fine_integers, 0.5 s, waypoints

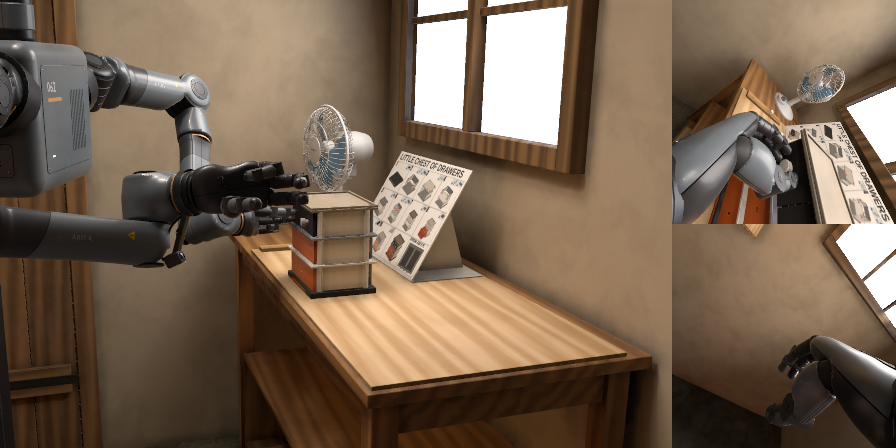R 518 -357 1098, 52 -85 12, 83 53 15, 50, tips 17 14 124, 27 80 125, 6 80 125, -13 40 67. L 488 399 925, 95 32 0, 30 -90 31, 25, tips 17 -26 124, 25 -67 125, 6 -67 124, -13 -41 66. Base. Camera 590 -1274 1262, 1 98 -21, 100 0 1
51787,-35654,109772,8204,12420,-7081,4978,1699,1365,12363,2654,7983,12489,560,8002,12457,-1309,4018,6697,48843,39854,92500,-21050,-6918,-22128,2507,1657,-2584,12359,2537,-6744,12482,560,-6738,12447,-1315,-4057,6574,0,0,0

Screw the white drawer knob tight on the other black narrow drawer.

51778,-35653,109778,8202,12417,-7081,5000,1709,1356,12362,2661,7953,12489,560,8041,12457,-1311,4017,6707,47779,39536,92394,-20698,-16210,-24827,2505,1671,-2595,12361,2562,-6750,12481,560,-6747,12444,-1335,-4063,6629,-14,4,0
